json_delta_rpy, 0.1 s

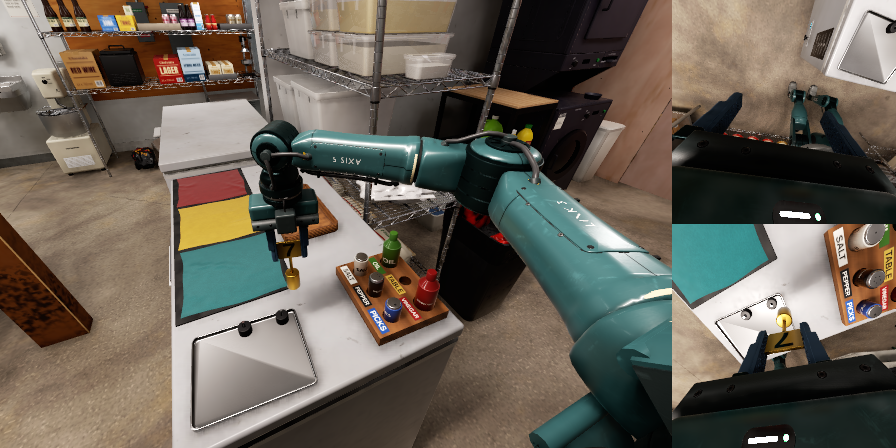R 526 -124 1045, 1 0 -100, -20 -98 0, 44. L 334 311 1184, 0 -1 -100, 1 -100 1, 110. Base. Head -24 36. Camera 110 -36 1407, 74 -33 -58, -41 -91 0

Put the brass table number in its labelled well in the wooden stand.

{"right": {"position": {"x": -1.6, "y": -17.9, "z": 0.0}, "rotation": {"roll": 0.0, "pitch": -0.1, "yaw": -0.2}, "grip": 0.34}}
